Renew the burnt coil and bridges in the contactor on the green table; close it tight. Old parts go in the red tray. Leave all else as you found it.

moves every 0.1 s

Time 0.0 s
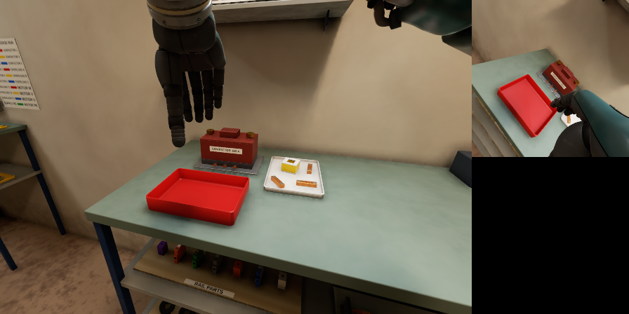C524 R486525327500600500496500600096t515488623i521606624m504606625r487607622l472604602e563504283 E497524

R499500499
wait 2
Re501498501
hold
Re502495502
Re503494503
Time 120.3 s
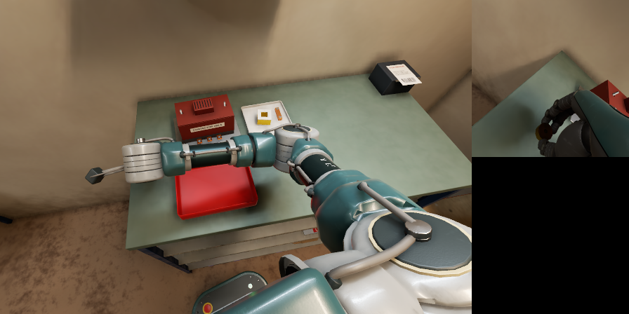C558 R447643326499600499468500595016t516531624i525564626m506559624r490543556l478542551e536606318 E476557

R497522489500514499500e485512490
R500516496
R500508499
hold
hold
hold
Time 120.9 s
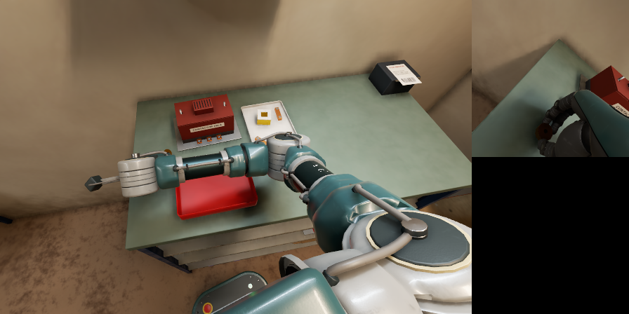C558 R446650323500600499479501598016t516531624i524564626m506559624r490543556l478542551e532609315 E476557

Rt501512497i499491498m500497499
Rt500501500i500499500m500499500
Rt500499500i500501500m500501500
R500497499t500499500i500502500m500502500
R500488499t500499500i499502500m500503500
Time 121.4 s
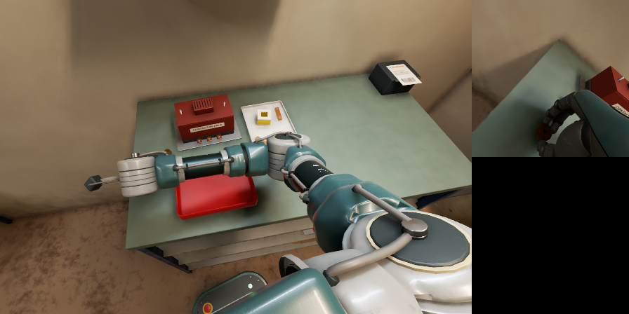C558 R446650324500600499479501598020t516528624i524566626m506561625r490543556l478542551e532609315 E476557

R501477501t500498500i500503500m500503500
R504465507t500493500i500507499m500509500r500499502l500499501
R509458515t499487500i500511499m500515500r500498506l501498505e506480515
R515458523500499500500t499483500i500514499m500519501r500498504l500499503
R520462530t499482500i500516500m500519501r500497504l501498505
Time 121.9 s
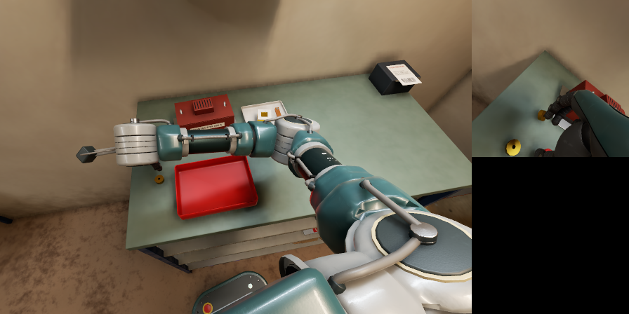C558 R451631332500600499479501598050t515514625i524580625m506579625r490541560l478540555e535602321 E476557

R524468535t500487500i500513500m500514500r500498504l500499504
R525473539
R526478541500499500500i500503500
R527481542r500500502l501500501e530481506
R528485542501499500500l501500501e529482504
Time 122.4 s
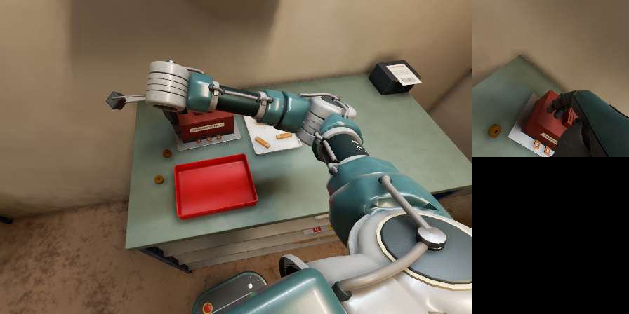C558 R465618353500600499478501597071t515504624i524590626m506590625r490539565l479539559e549592325 E476557

R528489543501499500500r500501501e527486502
R528495542r500501501e525490499
R526500540e521492498
R519507529
R511512516
